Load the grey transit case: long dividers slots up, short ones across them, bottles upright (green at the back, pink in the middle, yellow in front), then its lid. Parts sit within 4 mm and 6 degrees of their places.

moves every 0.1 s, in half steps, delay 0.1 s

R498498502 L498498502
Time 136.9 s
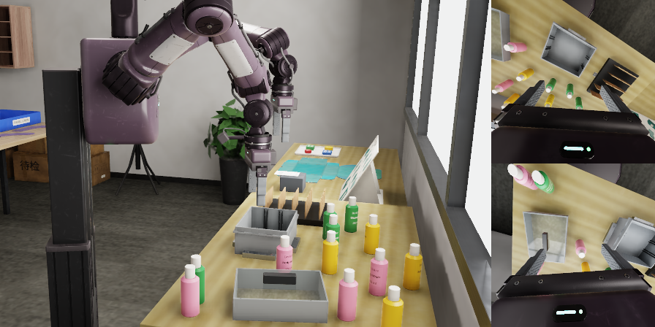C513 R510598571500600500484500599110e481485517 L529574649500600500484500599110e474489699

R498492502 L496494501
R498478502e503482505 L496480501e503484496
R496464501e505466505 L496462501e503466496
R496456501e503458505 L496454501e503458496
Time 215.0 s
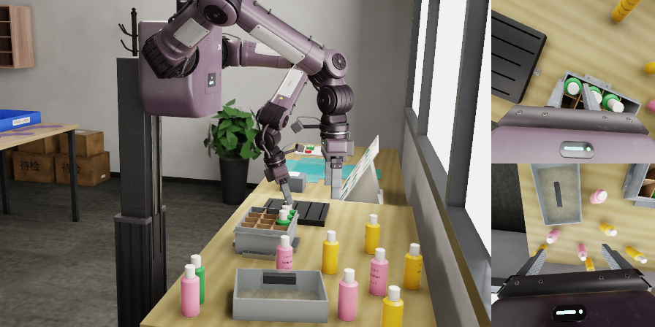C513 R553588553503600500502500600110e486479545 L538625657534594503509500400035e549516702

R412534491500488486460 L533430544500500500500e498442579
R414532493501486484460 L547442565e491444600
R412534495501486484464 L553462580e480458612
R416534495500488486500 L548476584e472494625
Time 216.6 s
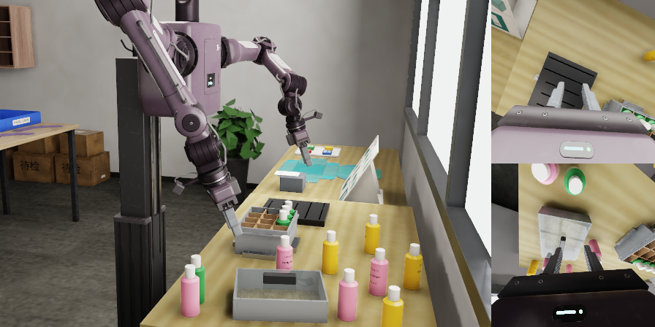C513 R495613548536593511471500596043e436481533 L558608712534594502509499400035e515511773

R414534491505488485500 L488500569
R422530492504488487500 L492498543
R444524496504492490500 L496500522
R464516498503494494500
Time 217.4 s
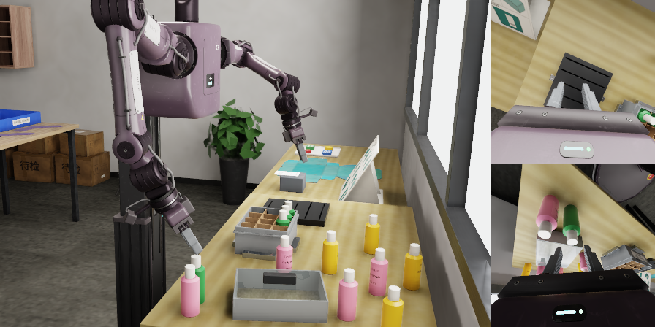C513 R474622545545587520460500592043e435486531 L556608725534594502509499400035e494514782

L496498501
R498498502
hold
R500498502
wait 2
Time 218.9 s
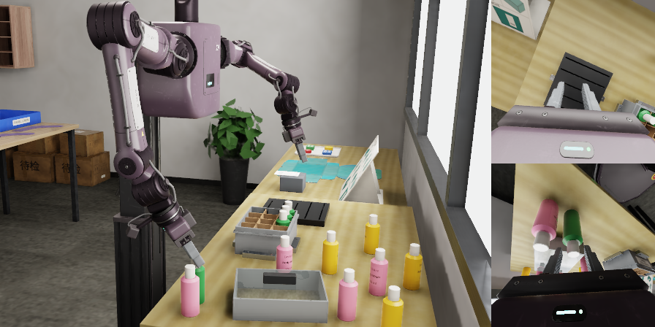C513 R475631545546586520461500592043e433496529 L556608725534594502509499400035e494514782

hold
R498498502
hold
hold
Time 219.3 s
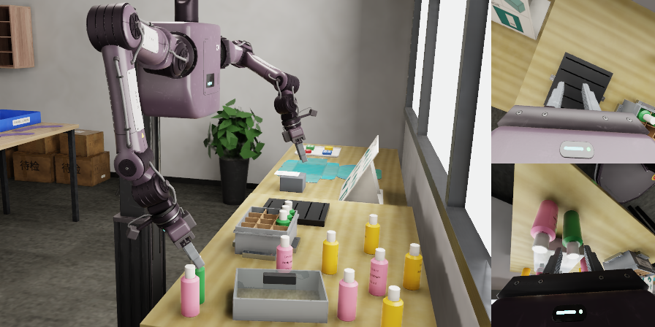C513 R475631545546587519461500592041e433496529 L556608725534594502509499400035e494514782

hold
hold
R500480502
R501460504500496500495
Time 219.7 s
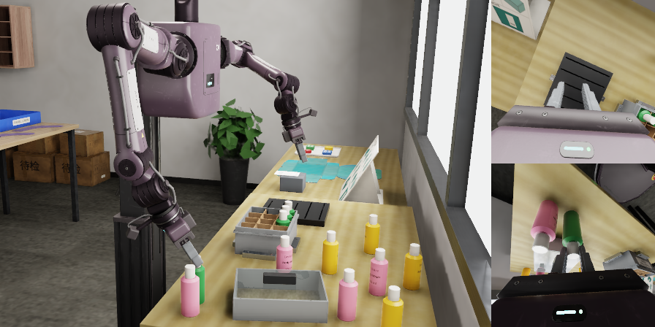C513 R475631545546587520461500592023e433496529 L556608725534594502509499400035e494514782

R506438513498490500500
R516422527498488500500
R529422544500486500500
R538432559502484500500
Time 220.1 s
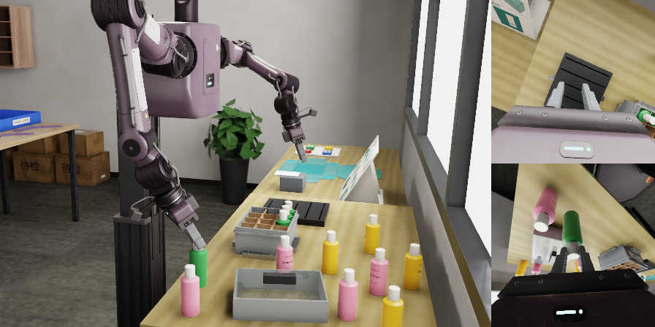C513 R477619548545587521455501589023e435483532 L556608725534594502509499400035e494514782

R546448571500486498500
R554464576500486498500e511484508
R555478579500484500500
R555486581500484500500
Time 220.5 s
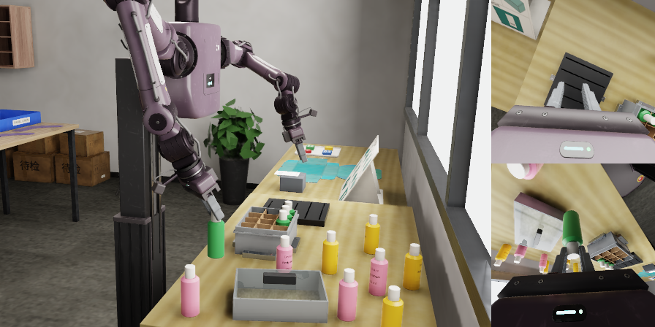C513 R487607563542587526446501584023e438474536 L556608725534594502509499400035e494515782

R557492581502486498500
R557496583502486500500
R555498583500486500500
R553498578500486498500
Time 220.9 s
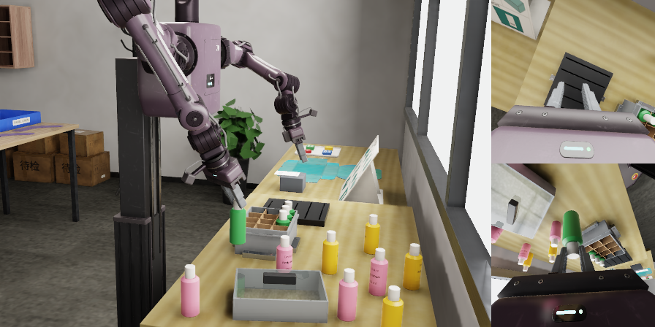C513 R501605582538587532436500577023e438484531 L556608725534594502509499400035e494515782

R544498562500488498500
R534498547500492500500
R529498542500492500500
R533500546500492500500e503662529
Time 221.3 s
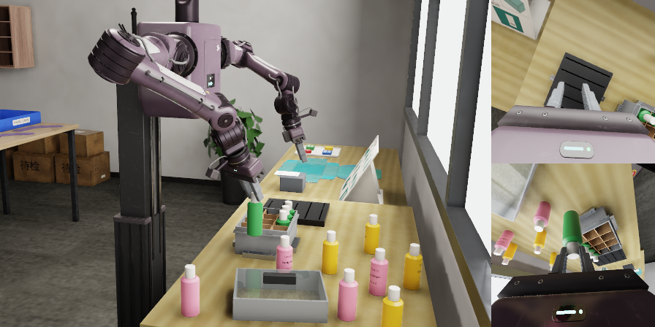C513 R511605596536587535430501571023e433515527 L556608725534594502509499400035e494515782

R540500560500490500500e541656544
R548500573500486500500
R551502578500484500500
R548504573500486500500
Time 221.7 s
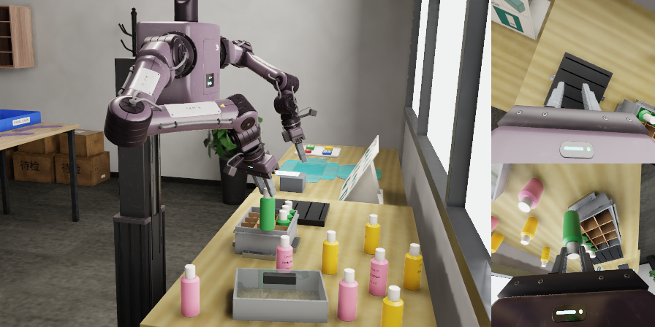C513 R520606608533587538424501565023e440549535 L556608725534594502509499400035e494514782

R533504555500490500500
R518506534500494500500e543518520
R505504515e524502504
hold
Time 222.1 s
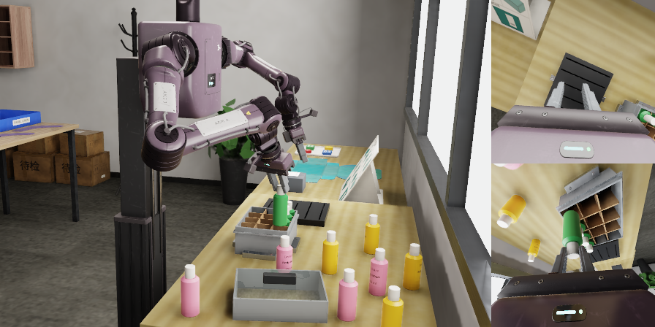C513 R529607621529587540419501558023e455560544 L556608726534594502509499400035e494514782

hold
hold
hold
hold
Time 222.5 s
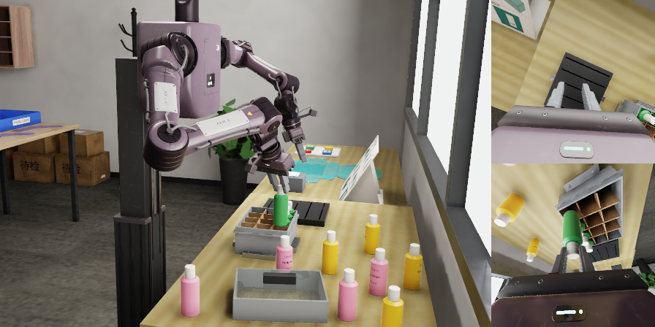C513 R529607621529587540419501558023e456560544 L556608725534594502509499400035e494514782

R496498497
R497498495
hold
hold
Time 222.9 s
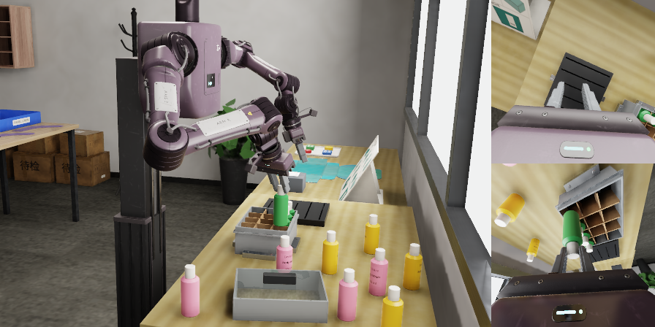C513 R529607621529587540419501558023e456560543 L556608726534594502509499400035e494514782

hold
R496508497
R494516497
R494522499
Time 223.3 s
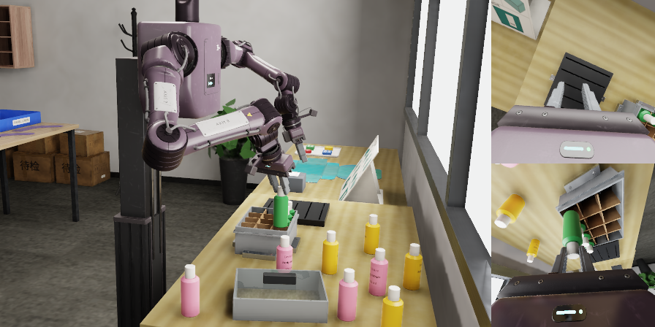C513 R529609621529587540419501558023e455560543 L556608726534594502509499400035e494514782

R496528499
R498542500
R498556498
R498560498500500500500
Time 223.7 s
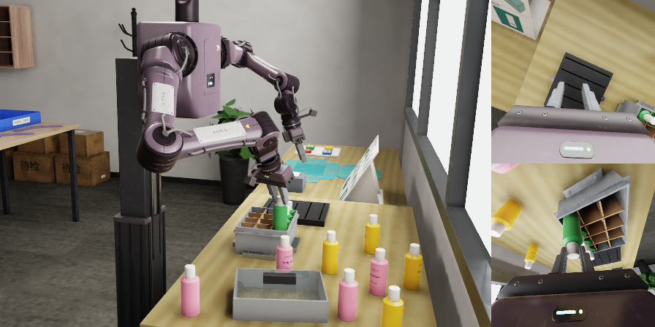C513 R529617621529587540419501558023e452561544 L556608726534594502509499400035e494514782

R496554499
R496540499
R496528499500500500512
R498518500
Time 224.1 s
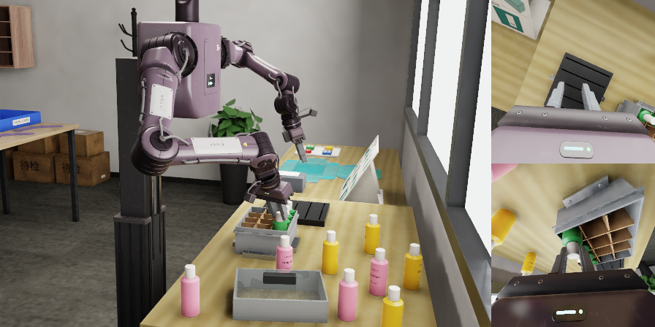C513 R529628621529587540419500558023e449564546 L556608726534594502509499400035e494514782

R498510500
R498504500
hold
hold
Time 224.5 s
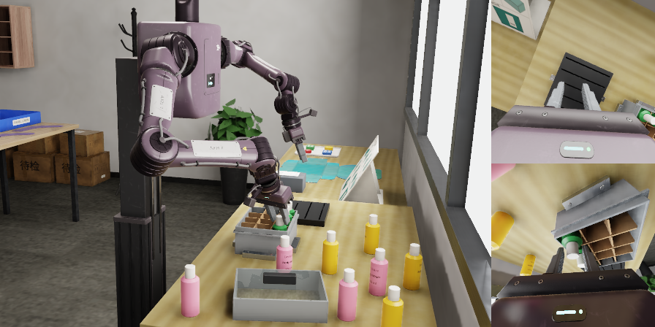C513 R529631621529587540419500558035e449565547 L556608726534594502509499400035e494514782

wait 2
R498482498
R497464495500500500507
R498460486
R499464469497502504500
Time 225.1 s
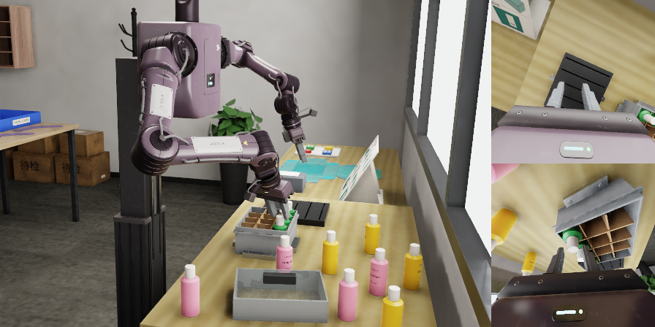C513 R529626620529587540419500558035e450564546 L556608726534594502509499400035e494514782

R499478439493504505500
R501492415491506505500
R499500400491506507500
R500502396490506508500
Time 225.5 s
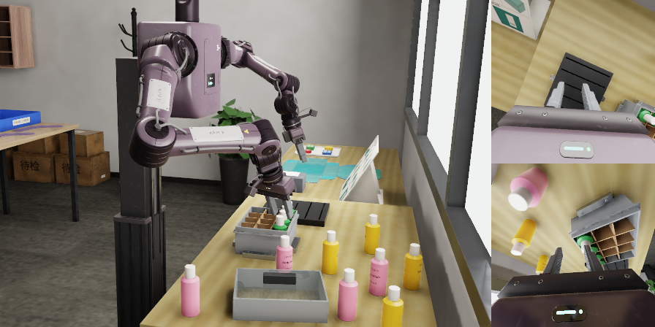C513 R529622606527590534421501561042e449558541 L556608726534594502509499400035e494514782

R501502401493506507500
R499502411493506507500
R498502433493504505500
R499500457495504503500
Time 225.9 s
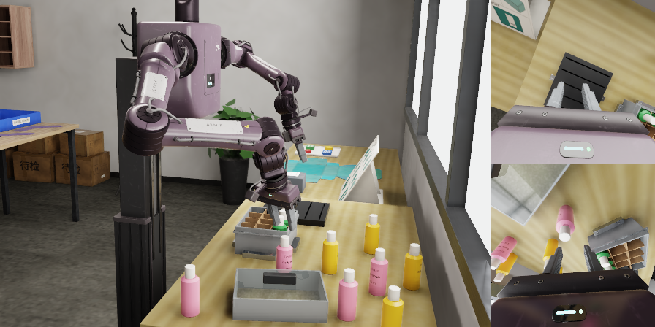C513 R530622585523593528424500565042e447550536 L556608725534594502509499400035e494514782

R500500480
R499500496
hold
hold
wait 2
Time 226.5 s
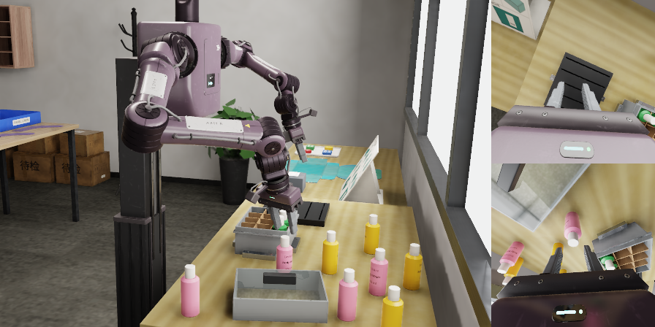C513 R530623581523594526424500566042e446548535 L556608725534594502509499400035e494514782

R498500502
hold
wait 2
R496510501
R496524501
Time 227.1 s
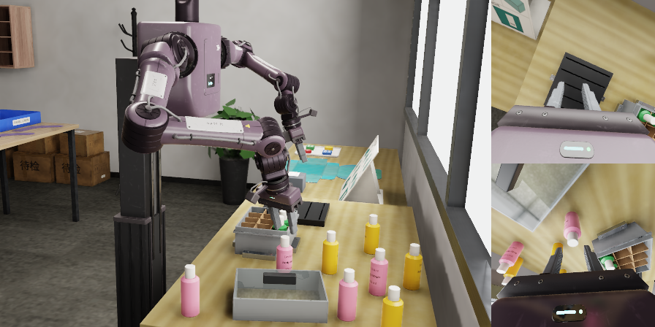C513 R530623581523594526424500566042e446549535 L556608725534594502509499400035e494514782

R498530502
R498530500500500500478
R498526500
R498518500
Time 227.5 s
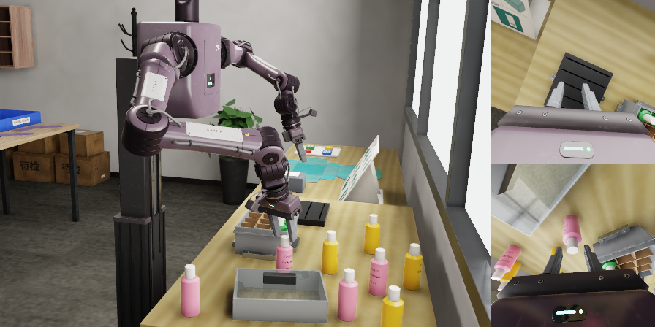C513 R530629581522594526424500566042e446551536 L556608725534594502509499400035e494514782

R498508500
hold
hold
hold
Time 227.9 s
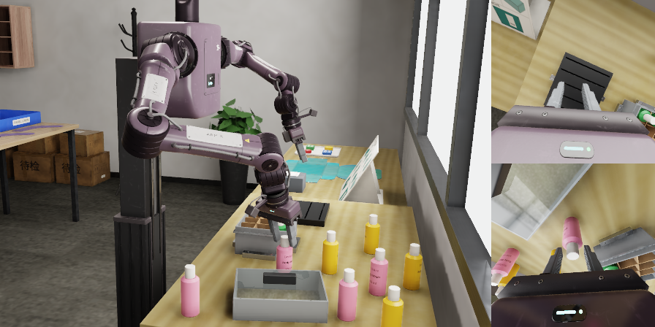C513 R530632581522594526424500566038e446552537 L556608725534594502509499400035e494514782

hold
hold
hold
R498498500498500498495
hold
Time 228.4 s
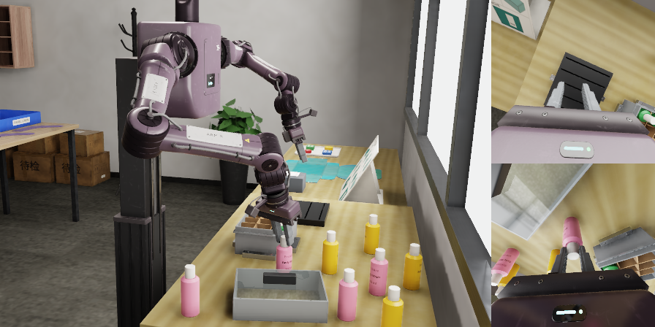C513 R530632581523594526424500566023e446551537 L556608725534594502509499400035e494514782

R498498498500500500500
hold
hold
hold
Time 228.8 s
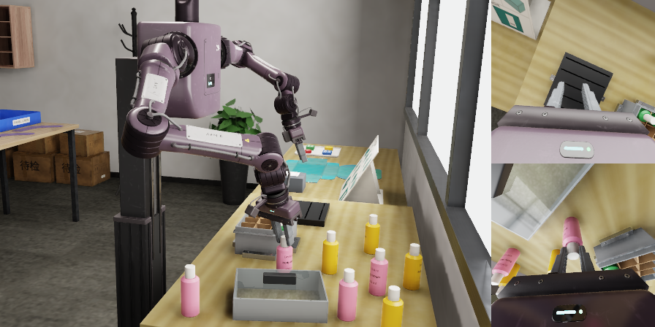C513 R530632581523594526424500566023e446551537 L556608725534594502509499400035e494514782

R498480502
R497458504500498500500
R497434508
R495416515500496500500
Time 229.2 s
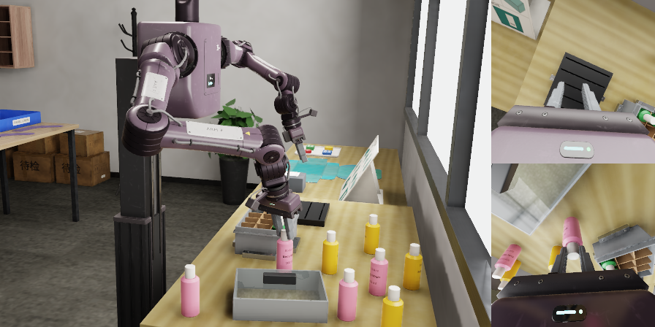C513 R530626582522594526424500565023e446550536 L556608725534594502509499400035e494514782

R497408528500496498500e522476488
R496412544500496500500e535468484
R494422560500496500500e549468488
R493434574500496500500e560478496
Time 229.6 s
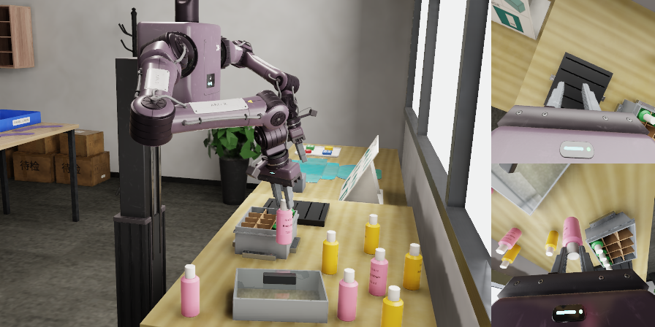C513 R529604591522594526422501563023e454542532 L556608725534594502509499400035e494514782

R493450586502496500500e570488506
R494462592502496500500e579490514
R493476598500496500500e588492521
R493488600500496500500e596488531
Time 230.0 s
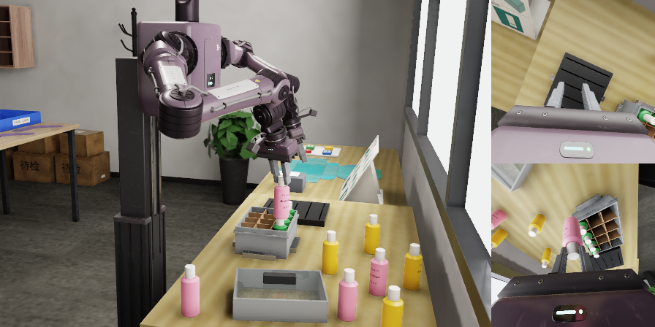C513 R528596609521594527420500561023e466540533 L556608725534594502509499400035e494514782

R491494600502496500500e595484539
R491496600502496500500e596476545
R491496598500496498500e598468556
R491498598500496498500e596460566
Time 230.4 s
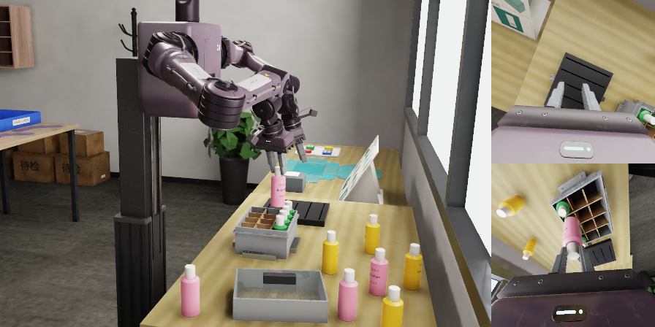C513 R527596631520594528419500558023e487536542 L556608726534594502509499400035e494514782

R491504598502496500500e589456574
R492514594500496500500e577468581
R492530580500496500500e552502574
R491544561502496500500e526528557
